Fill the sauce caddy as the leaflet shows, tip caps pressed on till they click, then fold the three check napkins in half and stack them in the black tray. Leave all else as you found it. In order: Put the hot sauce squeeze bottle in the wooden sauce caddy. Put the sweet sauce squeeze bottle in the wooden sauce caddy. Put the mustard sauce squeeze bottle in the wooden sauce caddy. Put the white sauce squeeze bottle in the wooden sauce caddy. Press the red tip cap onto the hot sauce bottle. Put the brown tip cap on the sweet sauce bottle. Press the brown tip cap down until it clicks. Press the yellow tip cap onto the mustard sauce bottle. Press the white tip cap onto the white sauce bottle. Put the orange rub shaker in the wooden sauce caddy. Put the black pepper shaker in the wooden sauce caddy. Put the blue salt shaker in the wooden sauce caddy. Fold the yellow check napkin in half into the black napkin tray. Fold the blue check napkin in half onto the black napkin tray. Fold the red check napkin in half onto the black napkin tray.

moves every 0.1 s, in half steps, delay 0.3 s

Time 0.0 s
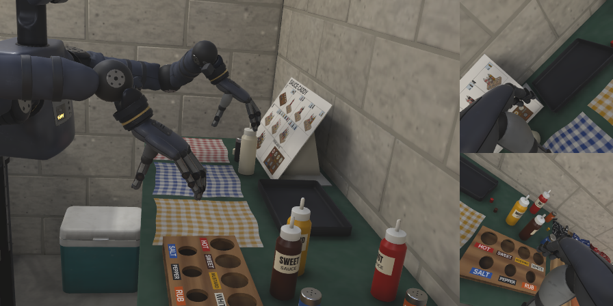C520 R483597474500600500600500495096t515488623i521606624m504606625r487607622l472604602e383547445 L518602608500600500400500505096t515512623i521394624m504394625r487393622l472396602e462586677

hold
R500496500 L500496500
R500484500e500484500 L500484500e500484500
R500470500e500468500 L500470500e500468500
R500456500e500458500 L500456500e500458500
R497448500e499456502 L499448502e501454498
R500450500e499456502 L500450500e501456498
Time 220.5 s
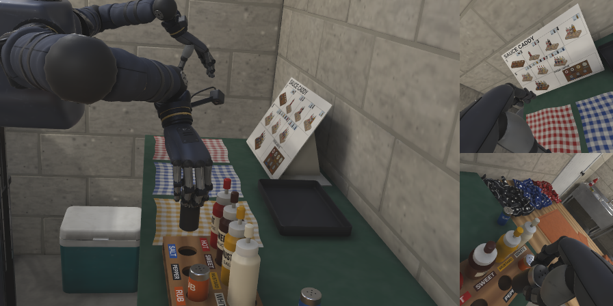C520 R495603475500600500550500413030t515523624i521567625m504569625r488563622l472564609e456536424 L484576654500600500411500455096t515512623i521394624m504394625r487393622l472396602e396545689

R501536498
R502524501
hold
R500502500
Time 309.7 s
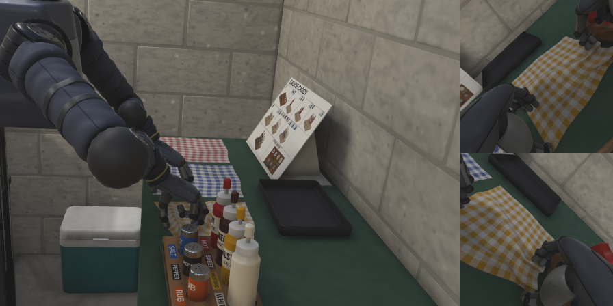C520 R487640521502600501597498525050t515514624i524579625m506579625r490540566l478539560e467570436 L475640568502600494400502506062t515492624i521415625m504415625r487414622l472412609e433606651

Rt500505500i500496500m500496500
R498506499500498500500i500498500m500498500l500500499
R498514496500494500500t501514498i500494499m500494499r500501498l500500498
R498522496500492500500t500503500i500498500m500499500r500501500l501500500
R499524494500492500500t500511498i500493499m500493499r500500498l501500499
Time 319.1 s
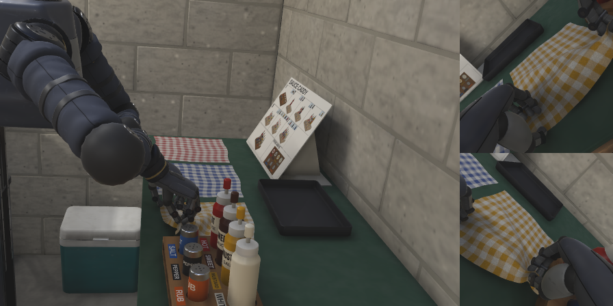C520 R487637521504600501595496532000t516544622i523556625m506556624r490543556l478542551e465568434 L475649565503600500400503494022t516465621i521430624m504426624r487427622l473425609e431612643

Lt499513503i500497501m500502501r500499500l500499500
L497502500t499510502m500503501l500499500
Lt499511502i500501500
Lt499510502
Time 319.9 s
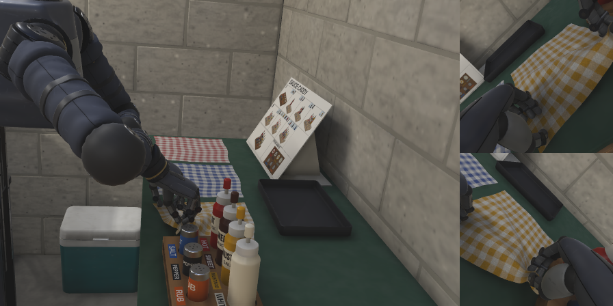C520 R487637521504600501595496532000t516544622i523556625m506556624r490543556l478542551e465568434 L475648565504600500400504494026t515472624i521431625m504430626r487430622l473428609e431612643

Lm500499500
L497500500
L500492500t500512501i500497500m500497500r500497500l500498500e509496502
L513488500500500497500t500520500i500489500m500489500r500489500l500489500e514494501
L528488497499500494500t501517499i500483500m500483500r500484500l501486500
L525492497499500494500t500507499m500487500
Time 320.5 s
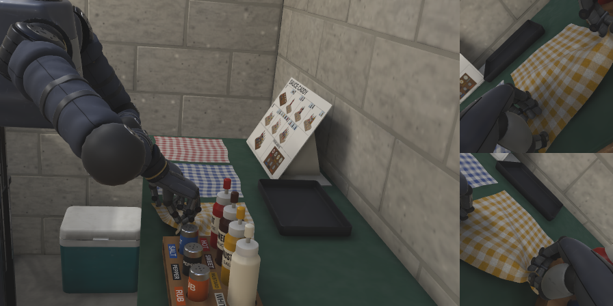C520 R487637521504600501595496532000t516544622i523556625m506556624r490543556l478542551e465568434 L475648565503600500400503494031t515477624i521431625m504431625r487431622l473428609e431612643

Lt500499500r500493500
Ll500498500
L502500501l499498500
R500500500 L502504501l499498500
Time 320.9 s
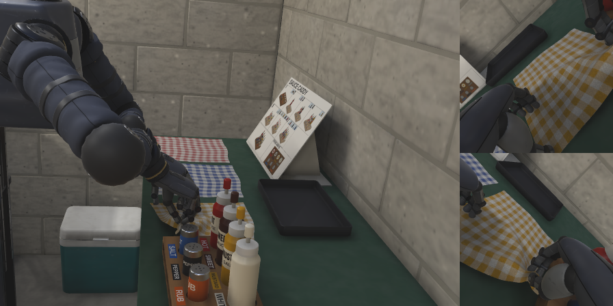C520 R487637521504600501595496532000t516544622i523556625m506556624r490543556l478542551e465568434 L479646565506600500400506494066t515496624i521415625m504415625r487416622l473414609e434611642

L500506500
L498508499
L500510500
L500510500
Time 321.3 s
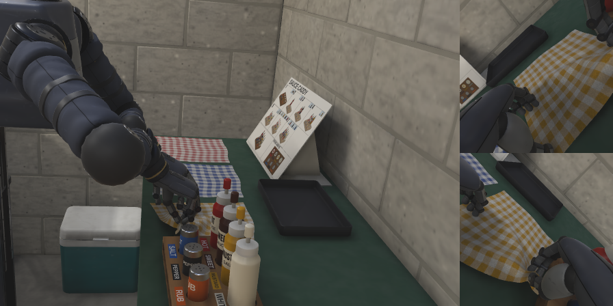C520 R487637521504600501595496532000t516544622i523556625m506556624r490543556l478542551e465568434 L479646565506600500400506494064t515493624i521414625m504414625r487413622l472411609e434611642

L499508502
L499510502t501499500
L499514502
Lt501499500
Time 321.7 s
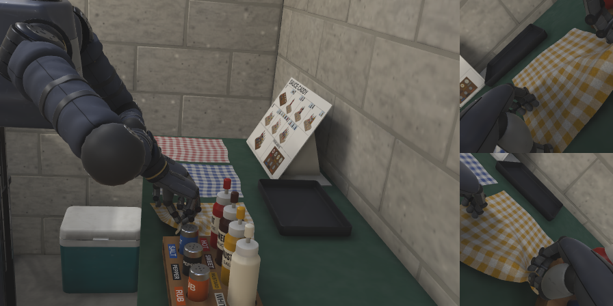C520 R487637521504600501595496532000t516544622i523556625m506556624r490543556l478542551e465568434 L479648565507600500400507494065t514494624i521414625m504414625r487413622l472411609e433611642

hold
hold
Lt501497500i500502500m500501500r500505500l500504500
Lt501492500i500504500m500502500r500506500l500507500
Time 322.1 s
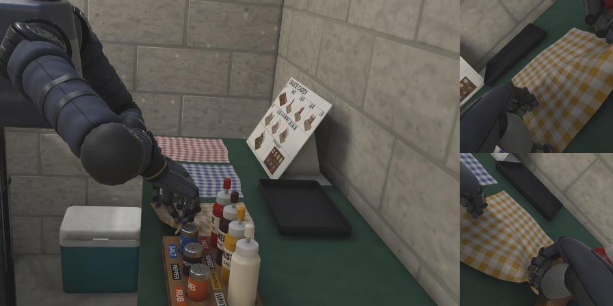C520 R486637521504600501595496532000t516544622i523556625m506556624r490543556l478542551e465568434 L479648565506600499400506494064t514493624i521414625m504414625r487413622l472411609e433611642

Lt501496500m500504500r500503500l500502499
Lt501489500i500505500m500503500r500503500l500503499
Lt501498501i500501501m500501500r500501500l500501500
Lt501493501i500503501m500501500r500504500l500504500
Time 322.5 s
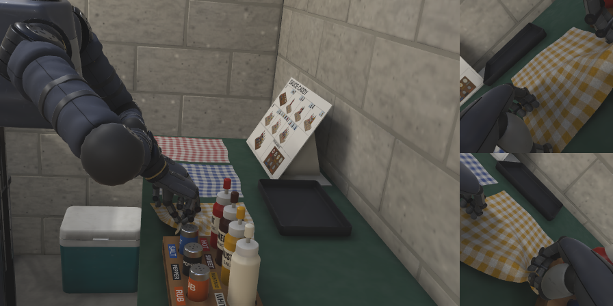C520 R486637521504600501595496532000t516544622i523556625m506556624r490543556l478542551e465568434 L479648565505600499400505494061t514492624i521416625m504415625r487418622l472417610e433611642

Lt502481499i500509499m500505499r500504500l500503500
Lt501495500i500501499m500502500r500499499l500499500
L503512502502500497500t502486499i500504499m500503499r500503499l500503500
Lt501498500i500495500m500499500r500497500l500497500
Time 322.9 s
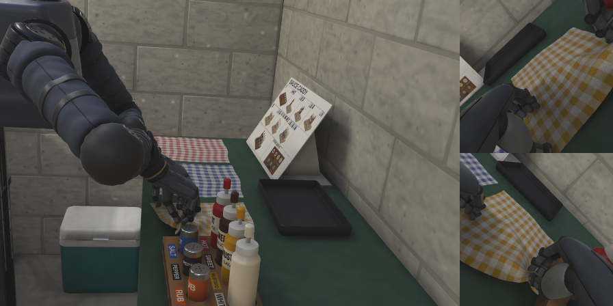C520 R486637521504600501595496532000t516544622i523556625m506556624r490543556l478542551e465568434 L479648565505600499400505494058t514492624i521420626m504418625r487421622l472420609e433611642

Li500500501m500500501r500503500l500503500
Lt502491500i500503500m500501500r500504500l500504500
Lt502482498i500509499m500504499
Lt503474497i500511498m500506499r500503500
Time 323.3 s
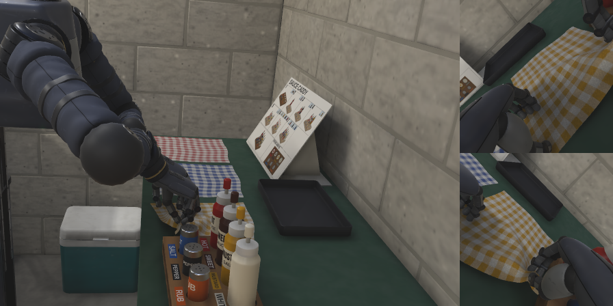C520 R486637521504600501595496532000t516544622i523556625m506556624r490543556l478542551e465568434 L479648565505600500400505494053t514489624i521422625m504420625r487421622l472419609e433611642

Li500508499r500502500l500502500
Lt501498501i500493501m500500501r500501500l500499500
Lt500504501i500493502m500500501r500498500
Lt500506501r500498500
